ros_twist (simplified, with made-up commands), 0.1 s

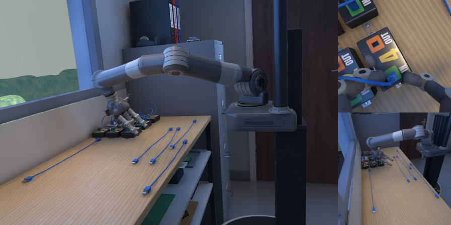R 654 101 42, -21 -32 -93, -86 50 2, 28, tips 0 -27 158, 30 124 158, 0 25 160, -30 124 157. Base. Camera -11 1330 378, 33 -92 -19, -94 -32 -9

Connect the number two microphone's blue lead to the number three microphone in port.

twist: {linear: {x: 0.007, y: 0.013, z: -0.008}, angular: {x: 0.64, y: -0.56, z: -1.41}}
gripper: {position: 0.029}
thumb: {thumb_x: 0.000, thumb_y: 0.000, thumb_z: 0.000}
index: {index_x: 0.000, index_y: 0.000, index_z: 0.000}
middle: {middle_x: 0.000, middle_y: 0.000, middle_z: 0.000}
ring: {ring_x: 0.000, ring_y: 0.000, ring_z: 0.000}
cmd_vel: {linear: {x: 0.000, y: 0.000}, angular: {z: 0.00}}
